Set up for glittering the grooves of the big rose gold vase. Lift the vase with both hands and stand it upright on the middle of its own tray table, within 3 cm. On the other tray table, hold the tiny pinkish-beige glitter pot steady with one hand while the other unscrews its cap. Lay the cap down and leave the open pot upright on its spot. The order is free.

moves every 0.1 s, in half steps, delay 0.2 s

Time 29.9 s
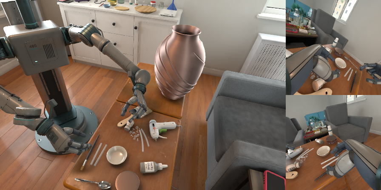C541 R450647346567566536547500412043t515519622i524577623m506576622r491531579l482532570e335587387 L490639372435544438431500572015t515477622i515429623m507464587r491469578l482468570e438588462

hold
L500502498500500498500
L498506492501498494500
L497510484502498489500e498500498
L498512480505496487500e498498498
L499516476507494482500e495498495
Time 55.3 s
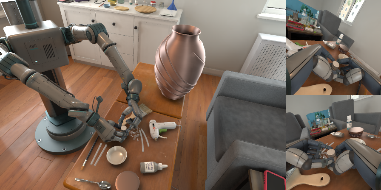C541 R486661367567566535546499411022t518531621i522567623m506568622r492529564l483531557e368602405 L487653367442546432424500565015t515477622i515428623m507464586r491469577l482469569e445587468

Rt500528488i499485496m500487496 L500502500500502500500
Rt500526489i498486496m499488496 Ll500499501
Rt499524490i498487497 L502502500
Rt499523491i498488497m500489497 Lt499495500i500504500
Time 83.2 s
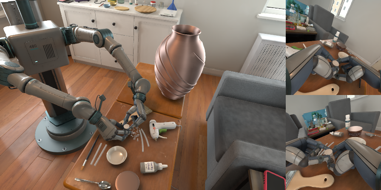C541 R488660369568566532541501409021t516529622i531565623m507565622r492528568l484530559e364609400 L490653370435549441433501574000t516466621i515433622m507468571r492472565l483469557e452595472

R498498502500522502500e506474511 L496502503500480500500
R498498502500528500500 L495502505500474500500t505459473i509546476m500499499r500499498e508460529
R498498500500532498500 L495502503500472500500
R499498504500536500500i496469489r500501497 L496500501500468500500t506461475
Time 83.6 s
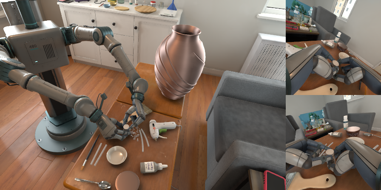C541 R488660369570566526534501406022t515530621i524567623m507565623r492528566l484531557e366605402 L490653370439548437428500569000t516465621i515432622m507468571r492472565l483469557e452591474

R499498506500540500500 L498500498502466500500
R499498504500530500500 L498500498502476500500
Rt509540478i497472491m498476488l501500500 Lt509465480i507544479
R501500506500502500500t501519493i499485497m499489496r500500499l500499500 Lt504488495i501509497r500500499e504506501
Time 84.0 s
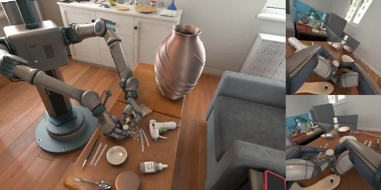C541 R488660369575566507509501400022t513531621i523568624m507567623r492529565l483531557e369603406 L489652370455548425414500551000t511464620i516432623m507467570r492471565l483469557e454584481

R503498504498496500500t497499500i498500500m500506502r500500501l500500501 L499504494500504500500t503522506i497473506m500498505r500500503l500500502
R502498502500494500500t498497500i497503500m500508502l500500501 L500502498500506500500t503530509i496464510m500499510l499500508
R500500502500494500500t499495500i499503500m500509501 L500502498500506500500t504528508i496469508m500500510r499499509l499500506
R500500498500494500500t500488500i499509499m500512500r500500503l500500502 L501500496500506498500t504515504i498489502m500498509l500499509
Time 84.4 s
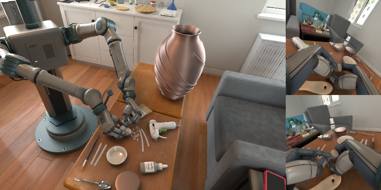C541 R488660369575566504505500400020t514531621i525569624m507563622r492529565l483531556e370603407 L489652370457549424412499548000t509450613i519457615m507467570r492471565l483469557e455584483

R500500498500494500500t501490500i499507499m499509499r499501505l500500508 L502498498500506498500t502505501i499499500r499499506l500499505
R500500498500492500500t502494501i499502500m499503500r499501505l500500506 L502500500500508500500m499497505l500499506
R500500500500488500500t502499501i500498500l499501509 L502500500500510500500r500499503
R500500498500484500500t501501501r500501503 L502500500498514500500m500499503
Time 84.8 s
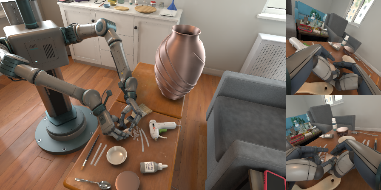C541 R488660369575566507509501400041t513521621i524577623m507576623r492529568l483531560e369603406 L489653369454549426415500552016t514477622i515427623m507465582r491470575l482469566e455586482

R499500496500478500500m500499500r500501503l500501506 L504500499498518500500l500499502
R501500496500474500500t500501500r500501503 L504500497500522500500
R501502496500472500500r500501503 L504500497502524500500
R501500496500474500500l500501502 L504500497500522500500
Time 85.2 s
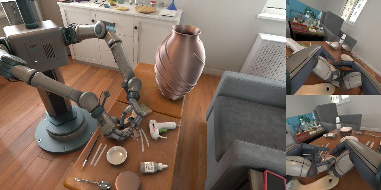C541 R488660369574566516521500402040t515520622i524575623m506575623r492531574l482532568e367603403 L490652369447548430421500561017t514478622i515428623m506463586r491469578l482468569e454588479

R502500498500478500500r500500502 L502502500500518500500
R500500498500486500500 L500502500500512500500
hold
R500500500
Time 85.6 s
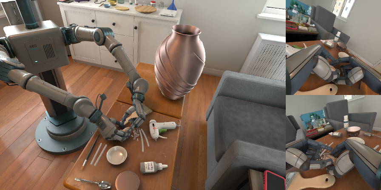C541 R488660369570566529537501407040t515520622i524575623m507575623r492531577l482532570e365606401 L489653369437549439431500572017t514478622i515428623m507463586r492469578l482468570e452594474

hold
hold
hold
hold
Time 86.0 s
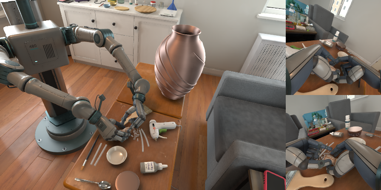C541 R488660369569565532541501409040t515520622i524575623m507575623r492531578l482532570e364608400 L489653369435549442433500574017t514478622i515428623m507463586r492469578l482468570e452595473

hold
hold
R500492500t500497500i500503500m500502500 L502492502502500498500t501501500i500498500
R498484498 L507482505504502491500
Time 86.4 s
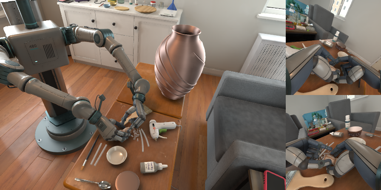C541 R488660369569565532541501409040t515520622i524575623m507575623r492531578l482532570e364608400 L489653369435549442433500574017t514478622i515428623m507463586r492469578l482468570e452595473

R495468497i500502500 L510466510508504482500
R493458497 L513454512512506477500
R493456497e483480489 L515452513513506475500e487460505
R494462499 L513458512512504477500
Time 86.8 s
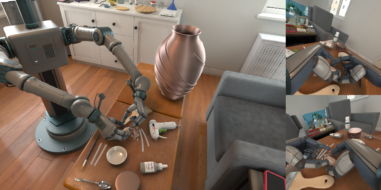C541 R487657368569566532541501409044t515518622i524577623m507577623r492531578l482532570e364606400 L491649370438555444434502575019t515479622i515426623m507463586r492469578l482468570e451591473

R495474497 L510472508507502484500
R498484498 L505484503504502491500
L502494502
hold
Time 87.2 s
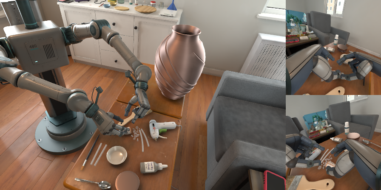C541 R486649368569565532541501409045t515518622i524577623m507577623r492531578l482532570e361601398 L494641373445567450437506578019t515479622i515426623m507463586r492469578l482468570e449584474

hold
L500500500
hold
R498500500500498500500
R495504503504496497500
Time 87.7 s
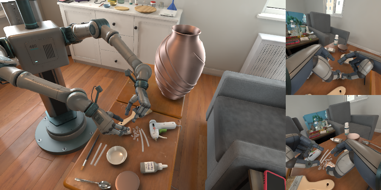C541 R486648368569566532541501409045t515518622i524577623m507577623r492531578l482532570e361601398 L494640373447570452438507578019t515479622i515426623m507463586r492469578l482468570e448583474

R485506507508492490500
R471506510513488485500e459500470
R459502511516486478500e445500462
R449492509518488470500e429510456
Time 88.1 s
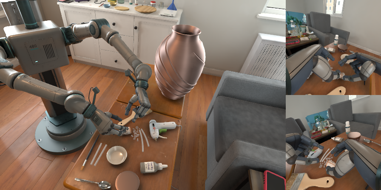C541 R485648369570562536544502410045t515518622i524577623m507577623r492531578l482532570e358602396 L494640373447569452438507578019t515479622i515426623m507463586r492469578l482468570e448583474

R436480505520492461500e416514452
R423470496520500457500e403516457
R416462487516510458500e402516463
R409460476513520463500e396520471
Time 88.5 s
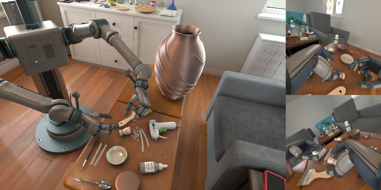C541 R472645370579536549552502415045t515518622i524577623m507577623r492531578l482532570e344602387 L494640373447569452438507578019t515479622i515426623m507463586r492469578l482468570e448583474

R408464470513526467500e402522480
R411472467511528473500e416516489
R424480471508526480500e427516495
R442486477507520486500e451510498
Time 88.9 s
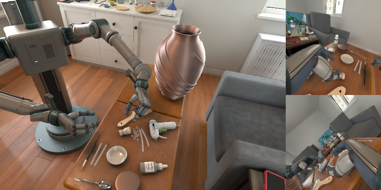C541 R455637365591512539540499408045t515518622i524577623m507577623r492531578l482532570e323605381 L494640373447569452438507578019t515479622i515426623m507463586r492469578l482468570e448583474

R462492485505514493500e469504500
R485500495
hold
R500498500
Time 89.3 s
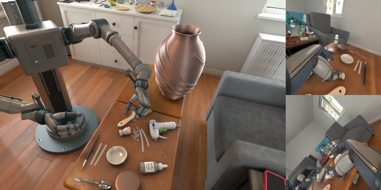C541 R442633360597500524524500403045t515518622i524577623m507577623r492531578l482532570e311607380 L494640373447569452438507578019t515479622i515426623m507463586r492469578l482468570e448583474

hold
hold
Rt503501500i500503500m500501500
Rt525512500i501519498m500511501r499501503l500500501
Rt547534490i502538490m500533499r497518526l497507514
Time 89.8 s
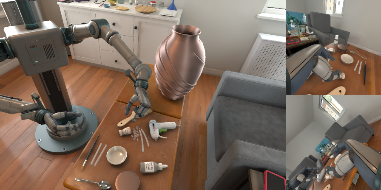C541 R442633360597500524524500403045t515518622i524577623m507577623r492531578l482532570e310607380 L494640373447569452438507578019t515479622i515426623m507463586r492469578l482468570e448583474

Rt549555473i503551476m499551490r493566538l488533531
Rt525565459i502542473m498554478r493594519l480570521
Rt496556460m498535481r495584493l482576497
Rt485535475l488550485
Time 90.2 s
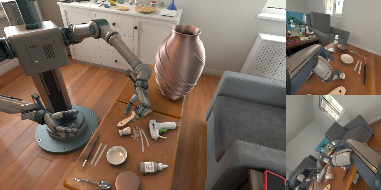C541 R442633360597500524524500403050t561547614i526615614m507609623r488552607l479541587e310607380 L494640373447569452438507578019t515479622i515426623m507463586r492469578l482468570e448583474

Rt489515489i500499501m499508492r499517487l497519487
Rt495504498i499488510m500498501r499505494l499506494
Rt502497503i498470516m500480511r500491505l501499501
Rt501497504i497462513m500463516r502470514l503484510
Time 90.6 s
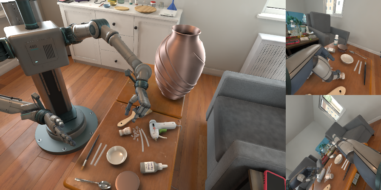C541 R442633360597500524524500403024t560602575i527638594m505644604r483634601l460614588e310607380 L494640373447569452438507578019t515479622i515426623m507463586r492469578l482468570e448583474

Rt506494504i498467506m500458510r503458512l505472512
Rt503496502m500471504r503463505l506467507
Rt504497501i500491499l504477502
Rt502498501i500495498m500492498r501491499
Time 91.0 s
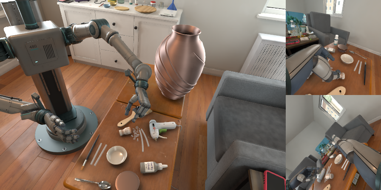C541 R442633360597500524524500403000t560600577i524604611m505618616r484617610l462607592e310607380 L494640373447569452438507578019t515479622i515426623m507463586r492469578l482468570e448583474

Rm500495498l500495499
hold
hold
hold
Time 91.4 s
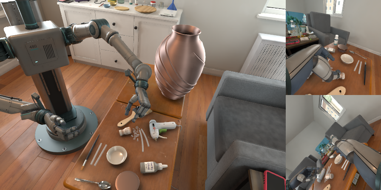C541 R442633360597500524524500403000t564596579i524589610m505594616r487587611l467578597e310607380 L494640373447569452438507578019t515479622i515426623m507463586r492469578l482468570e448583474

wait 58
Le510500510
Le518502519
L500500500e519506521
R500502500 Le516506519
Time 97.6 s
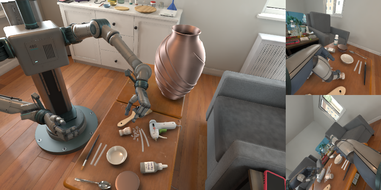C541 R442633360597500524524500403000t564596579i524589609m505593616r487587611l467576596e310607380 L494640373447570452438507578019t515479622i515426623m507463586r492469578l482468570e449583475

L498502498503502495500
L493504497506502489500
L485510495508504480500
L480514494513506473500
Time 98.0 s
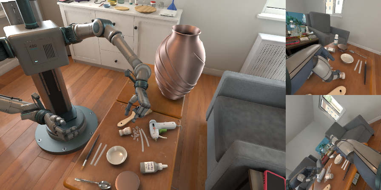C541 R442633360597500524524500403000t564596579i524589609m505593616r487587611l467576596e311607380 L494640373447570452438507578019t515479622i515426623m507463586r492469578l482468570e452584478

L478518492516508468500
L478518492515508466500
L478518492514506468500
L478518492514506468500
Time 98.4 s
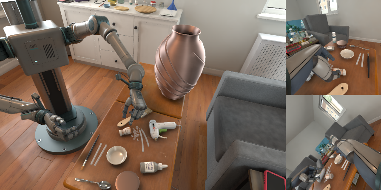C541 R442633360597500524524500403000t564596579i524589609m505593616r487587611l467576596e311607380 L491644372460583461443511582019t515479622i515426623m507463586r492469578l482468570e447579475

L478518492516508468500
L478518492516506468500
L480516492516506468500
L482514492514506468500
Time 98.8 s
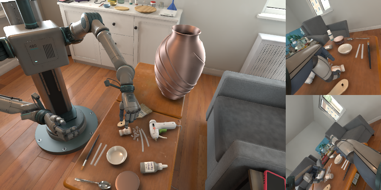C541 R442633360597500524524500403000t564596579i524589609m505593616r487587611l467576596e311607380 L487648371480594472451515586019t515479622i515426623m507463586r492469578l482468570e440575471

L484512491514506468500e458494474
L484512491516506468500
L486510491516508468500
L486510491514508468500
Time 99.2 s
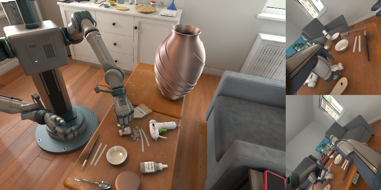C541 R442633360597500524524500403000t564596579i524589609m505593616r487587611l467576596e311607380 L483652369505599485460516590019t515479622i515426623m507463586r492469578l482468570e431572465

L488508492512506471500
L488508492511504475500
L492506493509502484500
L495504497506502491500
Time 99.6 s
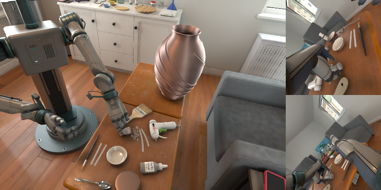C541 R442633360597500524524500403000t564596579i524589609m505593616r487587611l467576596e311607380 L481654368527596494468515594019t515479622i515426623m507463586r492469578l482468570e419573459

Le496500499
hold
L500500500
hold
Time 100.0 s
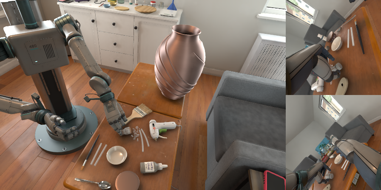C541 R442633360597500524524500403000t564596579i524589609m505593616r487587611l467576596e311607380 L480654367533594497470514594019t515479622i515426623m507463586r492469578l482468570e414575456

hold
L500500500500500498500
hold
L500500500500500500500
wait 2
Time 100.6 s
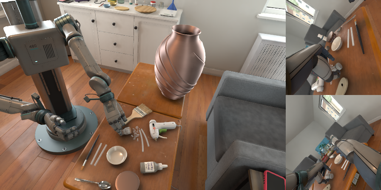C541 R442633360597500524524500403000t564596579i524589609m505593616r487587611l467576596e311607380 L480655367533594497470514594019t515479622i515426623m507463586r492469578l482468570e414575456

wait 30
L502504500
L504510499
L506516499
L505520497
L505522497
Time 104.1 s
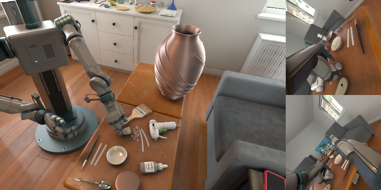C541 R442633360597500524524500403000t564596579i524589609m505593616r487587611l467576596e311607380 L481656367533594497470514594019t515479622i515426623m507463586r492469578l482468570e414576455

L505518497
L504512499
L502508500t500494500i501511499
Lt500495499
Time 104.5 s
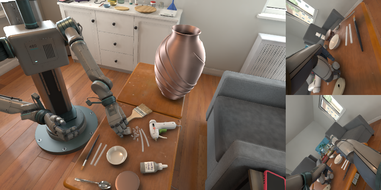C541 R442633360597500524524500403000t564596579i524589609m505593616r487587611l467576596e311607380 L482659367533594497470514594019t515479622i515426623m507463586r492469578l482468570e416579454

Lt501480495i503525495m500501497r500501497l501500498
Lt504467485i506536486m500502496r500501496l501501496
L500500500t506457476i509544476m500502496r500501496l502501496
L500496500m500502496r500501496l502501496
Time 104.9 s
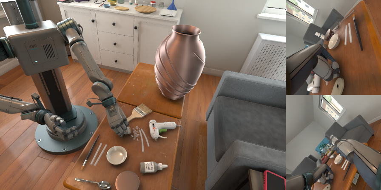C541 R442633360597500524524500403000t564596579i524589609m505593616r487587611l467576596e311607380 L482661366533594497470514594010t515474621i516436622m507463586r492469578l482468570e416579454

L500490500t507456475i510545474m500502496r500501496l502500496
L500476500496498509500t506460478i509542477m500501496r500501496l501501496
L500464500490496519500t505466483i507536483m500501496r500501496l501501496
L500460500482494530500t503472489i505529489m500501496r500501496l500501496
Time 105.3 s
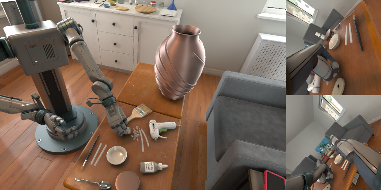C541 R442633360597500524524500403000t564596579i524589609m505593616r487587611l467576596e311607380 L482660366533594497470514594004t515471621i516438622m507466581r492470574l483469565e416579454

L498466500478492541500t502480493i503520494m500501496r500501496e550480534
L498470498475490546500t502486496i502514496m500501496r500501496l500500498e555486538
L497478496475492546500t502489497i501509498m500501496r500500496
L498486498475492544500t502491498i501506499m500500496l500499499
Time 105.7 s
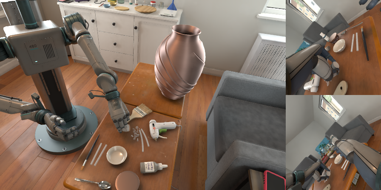C541 R442633360597500524524500403000t564596579i524589609m505593616r487587611l467576596e310607380 L481652366513598486463518591004t515473622i516439622m507467575r492472569l484470559e424574460

L500494500475490544500
L498498498475490546500t501486496i502511497m500499500r500499498l500499501
L498502498475492546500t501482494i502516496m500499500r500499498
L498504498475492544500t502481493i503517495r500499498l501500501e562536540
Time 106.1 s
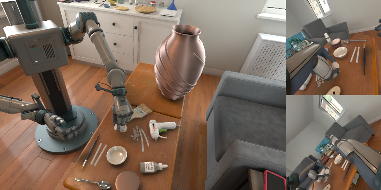C541 R442633360597500524524500403000t564596579i524589609m505593616r487587611l467576596e310607380 L480649365486594470452520585006t516474622i516438622m507468571r492472566l483469557e437574469

L498506500475490546500t503474489i504525491m500500499
L498506498475490546500t503475490l501500500
L495506497475492544500
L496508499475492544500t505474489i500527489r499500498e543558532
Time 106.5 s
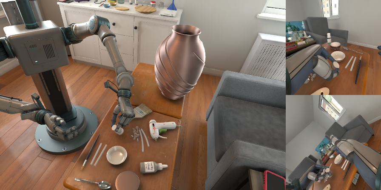C541 R442633360597500524524500403000t564596579i524589609m505593616r487587611l467576596e310607380 L478649364456574450438515577004t515472622i518438622m507467571r492471565l483469557e449581476

L496508499475490544500t507475490i499526490
L496508499476490542500t508476491i500524491
L495506497481494535500t507477491i502522492r500500498
L498504498486496523500t504479492i503519494m500500499
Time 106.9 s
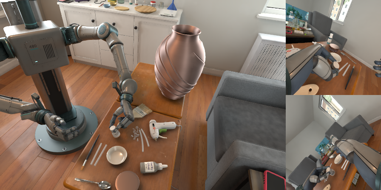C541 R442633360597500524524500403000t564596579i524589609m505593616r487587611l467576596e310607380 L477649363439545435429507570004t513472622i518439622m507467570r492471564l483469557e458593483

L498502500491496514500t501480493i503517495
L498502500495498507500t501479492i501519494
Lt501477491i503521493
Li504523492
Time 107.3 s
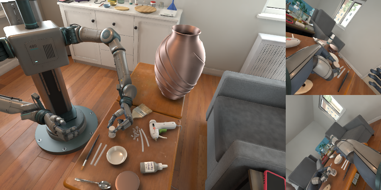C541 R442633360597500524524500403000t564596579i524589609m505593616r487587611l467576596e310607380 L476649363435525428426500567005t518472622i516438622m507467570r492471564l483469557e460600484

Lt502475490i505526491
Lt502472489i505528490
Lt502470487i505530488
Lt502472488i505527489
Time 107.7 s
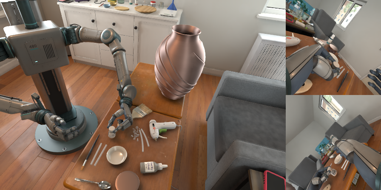C541 R442633360597500524524500403000t564596579i524589609m505593616r487587611l467576596e311607380 L476649363435524428426500567004t517472622i516438622m507467570r492471564l483469557e460600484

L500504500t501478492i503520494
L500508500502500500500t501483494i502515495
L498512500t501482494i502517495
L498512500t501485495i502513496
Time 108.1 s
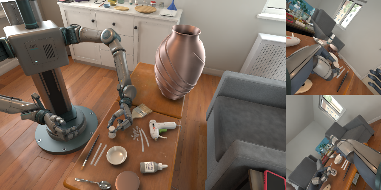C541 R442633360597500524524500403000t564596579i524589609m505593616r487587611l467576596e311607380 L476650363435524428426500567004t516472622i516438622m507467570r492471564l483469557e460600484

L500512500502500500500t500488496i501510497
L502508500t501486496i502512497
Lt502477492i504523493m500500502r499499499l500500502
L500502500500500498500t501488497i502512497m500500501l500500501
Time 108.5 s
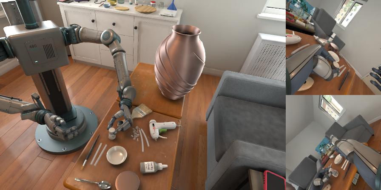C541 R442633360597500524524500403000t564596579i524589609m505593616r487587611l467576596e311607380 L476652363435525428426500567005t516472622i516438622m507467570r492471564l483469557e460601483

Lt500501500i499500500m500500499r500501500l501500500
Lt501503500i499498500m500500499r500501500l501500500
Lt500504500i499496500
Lt500506500i500494500m500500503r500500503l500500502
